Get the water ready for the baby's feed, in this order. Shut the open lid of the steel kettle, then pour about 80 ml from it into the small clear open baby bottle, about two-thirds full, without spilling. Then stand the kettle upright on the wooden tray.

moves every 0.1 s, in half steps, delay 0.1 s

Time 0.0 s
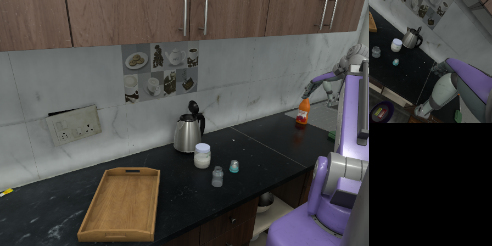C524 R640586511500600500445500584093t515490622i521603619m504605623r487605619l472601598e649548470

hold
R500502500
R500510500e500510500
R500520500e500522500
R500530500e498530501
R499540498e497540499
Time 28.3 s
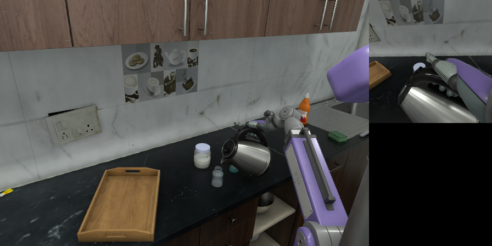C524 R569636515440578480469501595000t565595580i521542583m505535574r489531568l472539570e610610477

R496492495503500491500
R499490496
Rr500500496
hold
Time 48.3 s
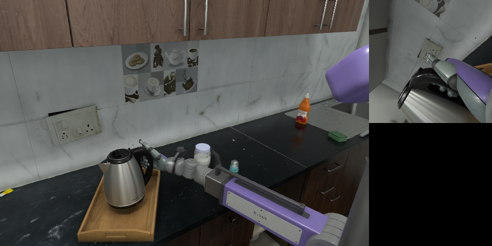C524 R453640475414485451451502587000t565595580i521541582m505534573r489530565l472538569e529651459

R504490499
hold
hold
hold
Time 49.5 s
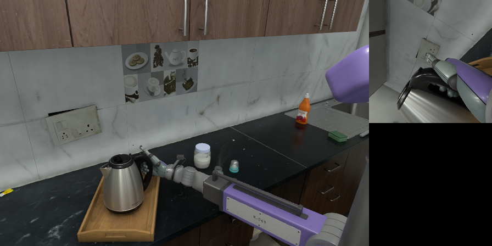C524 R452648477415479452450501587000t565595580i521541582m505534572r489530565l472538569e527659460

hold
hold
Ri500499495
R502496499
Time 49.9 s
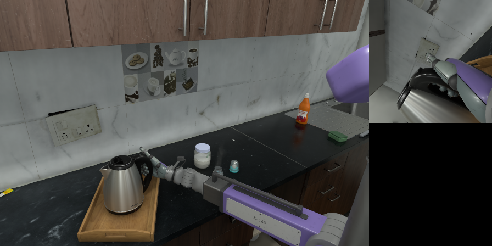C524 R452649477415479452451501587000t565595580i521541582m505534572r489530565l472538569e527661460

hold
R504500499498500501500i501500498m500501499r500501501l500500501
R508500498i500503505m500507514r500506515l500504508
R512502498i501513514m500518525r499519529l499510515
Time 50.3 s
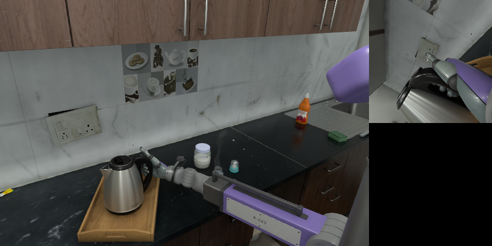C524 R453649477415480452450501587000t565595580i521541583m505535573r489530566l472538570e527661460

R517502501i500514514m500524529r499524530l498514517
R521502500498500501500i501514512r499517519
R518502498499498498500i500511508m500512510r499509508
R515502500i500512507r500506505
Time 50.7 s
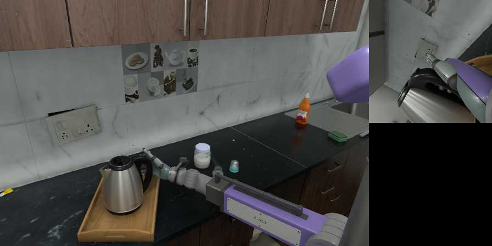C524 R456650476415479452450502587000t565595580i522556598m505558603r488552598l471552588e530662459

R509500503r500505503
R505500509i500501500
R498498513i500496498r500501500
R495498516
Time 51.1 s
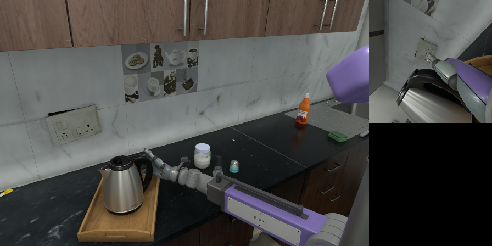C524 R457651478415479451450502586000t565595580i522564602m505561606r488557601l471553589e531662460

R494498514
R495498512
hold
hold
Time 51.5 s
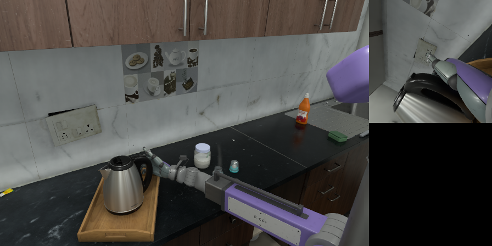C524 R455651480415479451450502586000t565595580i522560601m505561606r488557601l471553588e530662463

hold
R510492518i501509505m500510506r499510505l499508504
R516486537i501515508m500518508r499517508l498515507
R513478555501500497500i502526508m500523508r499522508l497520507
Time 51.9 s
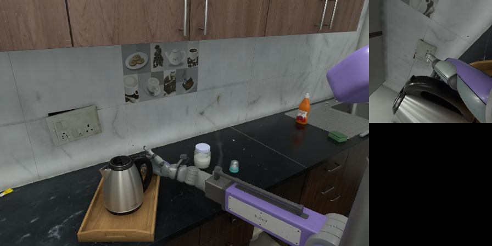C524 R456650483415479451450502586000t565595580i522565604m505566609r488562604l470557591e530661464

R501474563505500494500i501520504m500517505
R483474564506500492500i501513501m500515503r499514502l498510501
R468474558508500491500
R468480544506502492500
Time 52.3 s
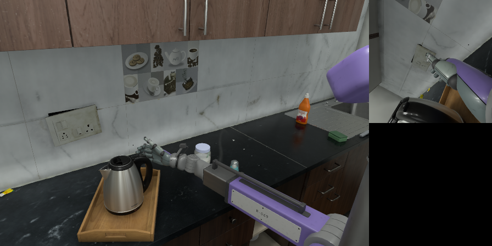C524 R454645495415485450449502586000t565595580i524588609m505589616r487583610l467575596e529656476

R477486528505502494500l500501500
R490492514
hold
hold
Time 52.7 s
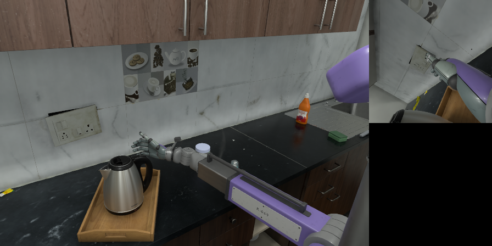C524 R449643501414489450450501586000t565595580i524588609m505592616r486587610l467576596e523652483

hold
hold
hold
hold
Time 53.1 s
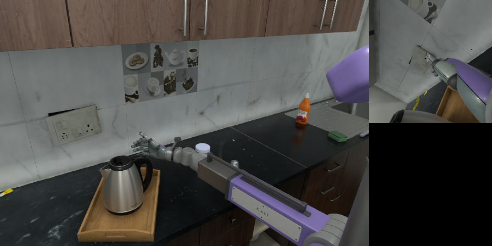C524 R450643501414489450450501587000t565595580i524588609m505592616r486587610l467576596e523652483

hold
hold
hold
hold
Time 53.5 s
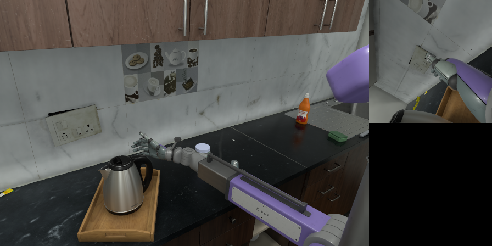C524 R450643501414489450450501587000t565595580i524588609m505592616r486587610l467576596e523652483

hold
hold
hold
hold
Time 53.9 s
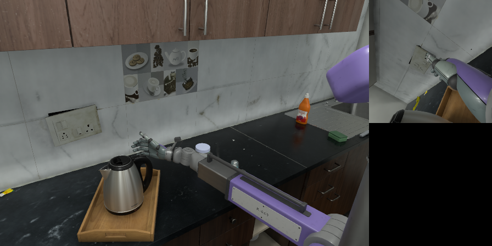C524 R450643501414489450450501587000t565595580i524588609m505592616r486587610l467576596e523652483

hold
hold
hold
hold
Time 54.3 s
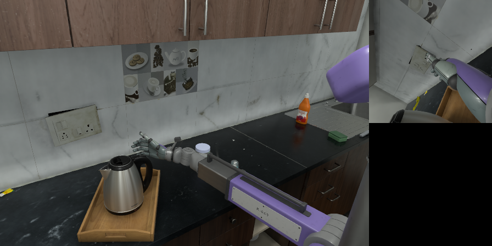C524 R450643501414489450450501587000t565595580i524588609m505592616r486587610l467576596e523652483

done
